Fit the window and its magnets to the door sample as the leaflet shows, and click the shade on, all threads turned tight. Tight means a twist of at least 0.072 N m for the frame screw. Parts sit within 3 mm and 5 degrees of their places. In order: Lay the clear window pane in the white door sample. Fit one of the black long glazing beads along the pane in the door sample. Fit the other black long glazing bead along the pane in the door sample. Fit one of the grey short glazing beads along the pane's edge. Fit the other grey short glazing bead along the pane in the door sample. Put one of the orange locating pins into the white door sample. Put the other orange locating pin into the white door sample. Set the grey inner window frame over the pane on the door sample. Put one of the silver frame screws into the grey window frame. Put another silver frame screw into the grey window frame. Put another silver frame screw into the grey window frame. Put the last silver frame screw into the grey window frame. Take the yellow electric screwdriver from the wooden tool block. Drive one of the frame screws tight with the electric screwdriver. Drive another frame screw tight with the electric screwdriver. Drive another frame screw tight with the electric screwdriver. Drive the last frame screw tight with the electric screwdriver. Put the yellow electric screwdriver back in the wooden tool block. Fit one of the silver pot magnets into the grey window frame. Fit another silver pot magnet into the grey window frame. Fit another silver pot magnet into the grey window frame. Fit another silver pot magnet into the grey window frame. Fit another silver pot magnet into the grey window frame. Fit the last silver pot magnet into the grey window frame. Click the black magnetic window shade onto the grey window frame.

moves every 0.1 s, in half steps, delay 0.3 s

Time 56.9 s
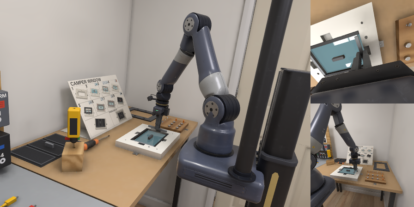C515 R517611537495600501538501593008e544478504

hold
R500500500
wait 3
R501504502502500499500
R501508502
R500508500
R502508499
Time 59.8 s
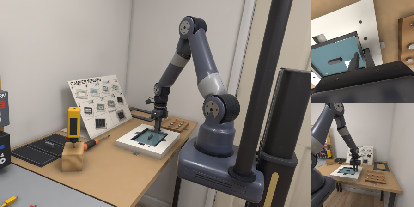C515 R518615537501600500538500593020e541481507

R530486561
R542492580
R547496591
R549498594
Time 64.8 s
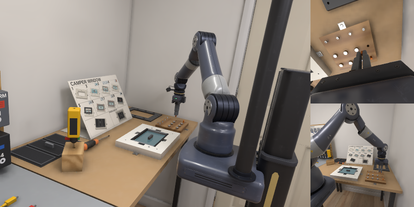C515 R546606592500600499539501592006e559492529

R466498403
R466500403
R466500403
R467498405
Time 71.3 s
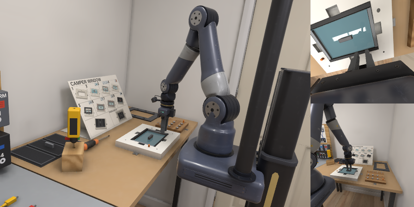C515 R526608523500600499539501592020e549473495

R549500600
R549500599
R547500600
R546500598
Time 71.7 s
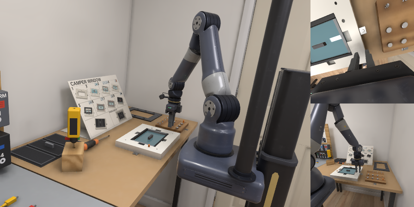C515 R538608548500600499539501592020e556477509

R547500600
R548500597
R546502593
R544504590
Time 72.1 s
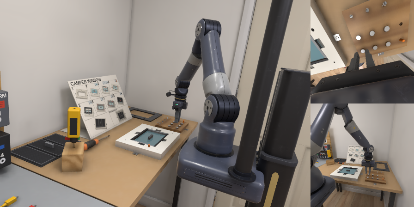C515 R547608567500600499539501592020e560482517

R536506574
R524510548
R512510525
R504506507
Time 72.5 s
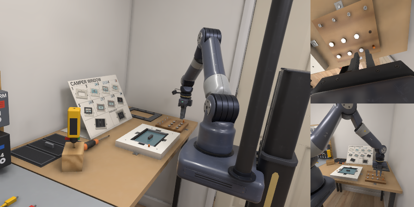C515 R557608587500600499539501592020e565490528

hold
hold
hold
hold
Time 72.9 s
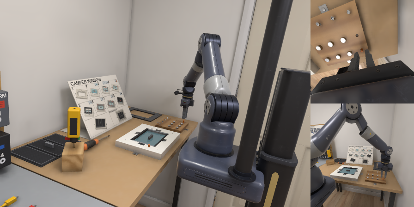C515 R561610595500600499539501592020e567494533

R499498498
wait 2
R499510498498498501500
R498520496
R499526498
R499524498
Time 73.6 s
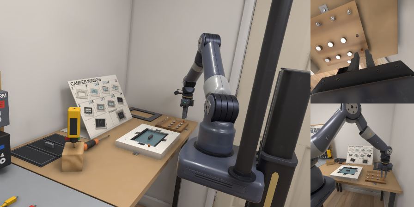C515 R561610594500600499539500592020e566494533

R501514497
hold
hold
R500498500501500502480
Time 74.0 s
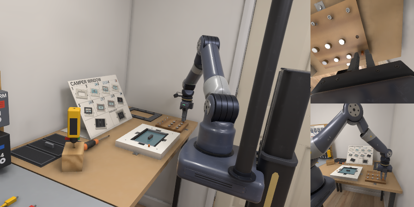C515 R560615594500600499538501593020e566497535

hold
hold
hold
hold
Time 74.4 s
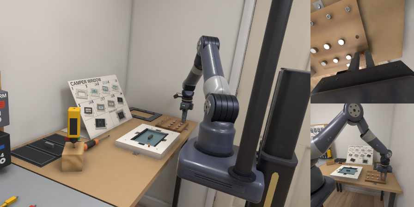C515 R560616594499600499538501593015e566497535

hold
R499486498
R499470498
R497458495
R489456487
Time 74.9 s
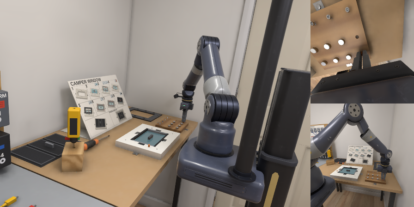C515 R561616594499600499538501593006e566497535

R468464467
R444476445
R431488432
R425494425
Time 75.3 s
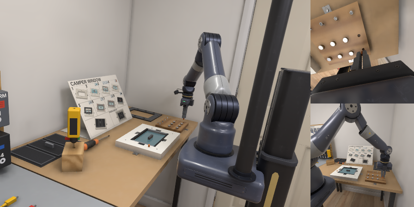C515 R559607592499600499538501593006e565491529

R423498424
R423500424
R422500423
R423498424
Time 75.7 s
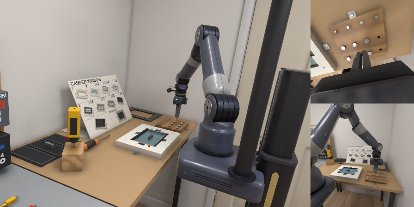C515 R545605579500600499538501593006e559486522

R422500423
R423502424
R431510432
R440516441
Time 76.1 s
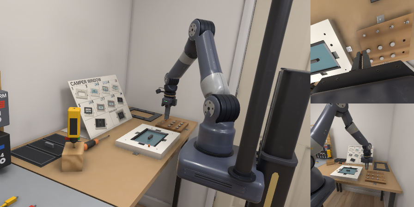C515 R528605563500600499538501593006e551481514

R463520460
R482520482
R496514496
hold
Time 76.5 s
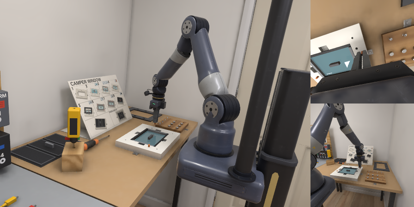C515 R513607548500600499538501593006e542481508

hold
hold
hold
hold
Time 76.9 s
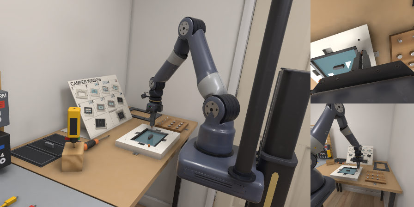C515 R510610546500600499538501593006e540482508

hold
R501500502
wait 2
R502498499
hold
R502502499
R502504499501502497500
R502508499
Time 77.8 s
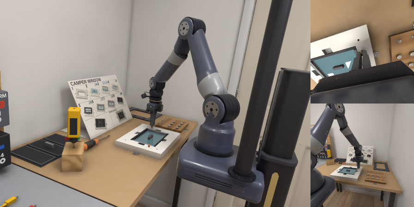C515 R510610546500600499538501593006e540482508

R500510500
R502510499
R502508499
R502508499
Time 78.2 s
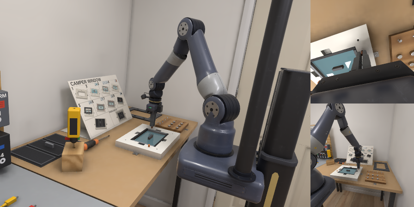C515 R510612546501600499539500592006e539483509

R502510499
hold
hold
R502502499500500500514
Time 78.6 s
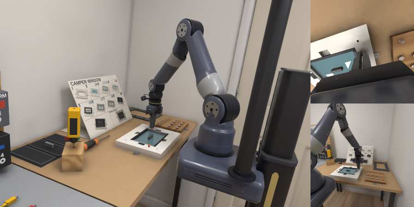C515 R510614546501600499539500592006e538484510

hold
hold
hold
R500496500
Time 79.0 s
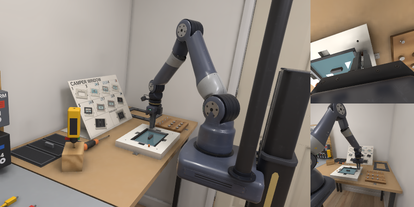C515 R510614546501600499539500592014e538484510

R500486500
R500476500
R500472504
R495474513500500500534
R487482537
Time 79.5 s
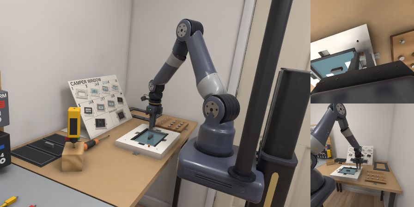C515 R510613546501600499539500592020e538484510

R478490560
R471496581500502500500
R466498590
R465498595500502500500
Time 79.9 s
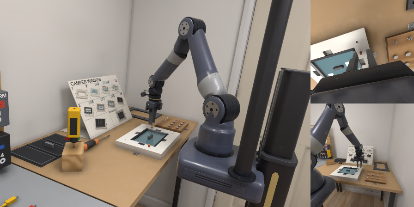C515 R509608550501600500538500592032e540483509

R464498598
R465500595
R465500595
R465502595500502500500
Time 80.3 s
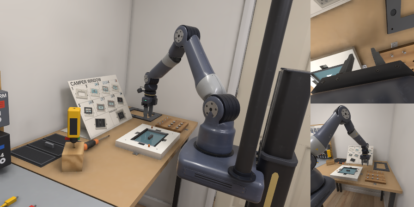C515 R502607570501600499540501592054e536491519

R466506595
R470516584503502501500
R474526569503502501500
R485528541
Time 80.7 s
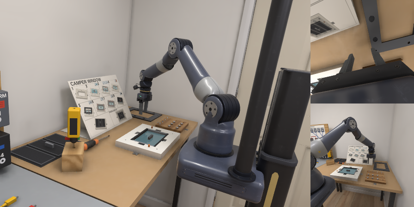C515 R494608591501600498540501592054e532506530

R495522516
R499510503
hold
hold
